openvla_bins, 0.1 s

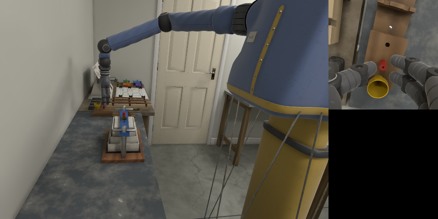R -404 -58 1434, -8 95 30, 36 31 -88, 21, tips 0 -22 176, 15 21 178, -15 21 178. Camera 551, 9 -94 -33

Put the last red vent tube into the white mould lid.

128 132 129 127 128 129 34 128 128 128 128 128 128 128 128 128
